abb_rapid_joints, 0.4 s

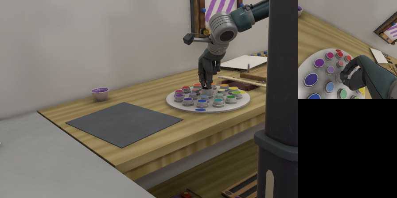R joints 33 50 -78 106 5 -65 91, 450 -173 56, -1 1 -100, 97 -25 -1, 15, tips 15 32 124, 23 63 126, 6 62 125, -10 40 66, -21 39 59. Torso joints 872. Base. Camera -471 439 372, 87 -37 -31, -41 -91 -7
MoveAbsJ [32.9,49.9,-78.5,106.3,5.5,-65.1,91.3], vmax, fine, tool0;
g_MoveTo 15.1;
Set_thumb [14.9,32.4,124.3];
Set_index [23.5,62.6,125.6];
Set_middle [6.3,62.4,125.4];
Set_ring [-10.0,40.4,66.1];
Set_little [-21.0,39.2,59.3];
Set_torso [871.9];
Set_base [0.0,0.0,0.0];

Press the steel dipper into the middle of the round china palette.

MoveAbsJ [31.3,48.2,-78.6,101.5,3.6,-61.7,92.1], vmax, fine, tool0;
g_MoveTo 16.8;
Set_thumb [14.9,31.4,124.7];
Set_index [23.6,63.0,125.7];
Set_middle [6.3,62.9,125.6];
Set_ring [-10.0,40.2,66.6];
Set_little [-20.6,39.3,59.4];
